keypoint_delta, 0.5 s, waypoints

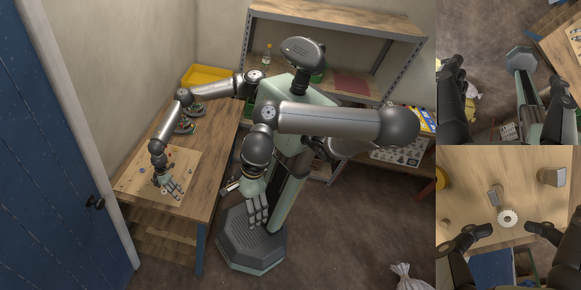R -200 1095 762, 3 100 -1, 90 -3 -44, 44, tips 0 -31 129, 23 100 132, 0 30 131, -23 102 129. L 125 627 403, 0 100 0, -52 0 86, 126, tips 0 76 145, 23 -74 147, 0 -74 147, -23 -74 147. Base. Camera 1135, 6 70 71, 100 -8 0

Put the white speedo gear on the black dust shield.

R500529499496501501504501497t500500500i500504497m500500500r500500500 L500500500500500500500500500 B500500500
